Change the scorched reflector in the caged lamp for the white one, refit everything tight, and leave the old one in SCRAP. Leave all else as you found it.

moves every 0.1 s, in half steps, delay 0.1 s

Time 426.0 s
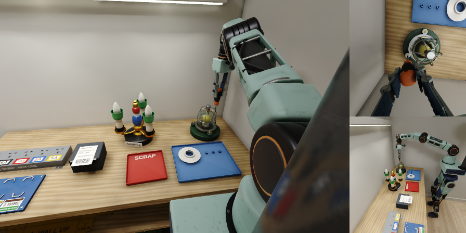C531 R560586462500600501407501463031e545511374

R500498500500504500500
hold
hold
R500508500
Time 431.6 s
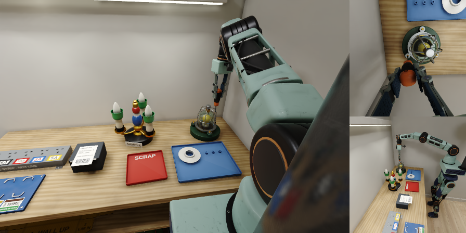C531 R560587462501600502412502452031e544511374

R503510501499380498500
R501510502499380498500
R501510502499380498500
R501510502499382498500
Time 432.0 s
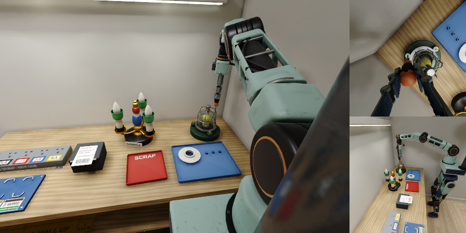C531 R560587462500600502480502402031e546511374

R501510502499380498500
R501510502499378498500
R501510502499380498500
R501510502499382498500
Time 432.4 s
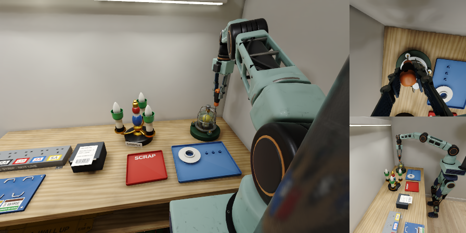C531 R560587462500600502564501423031e548511374

R501510502499378498500
R501510502499378498500
R501510502499382498500
R499510503499380498500
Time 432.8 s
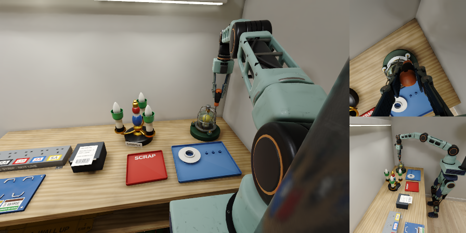C531 R560587462500600502599499512031e550511374

R499510503499380498500
R499510503499380498500
R500510500500380500500
R500510500500378500500
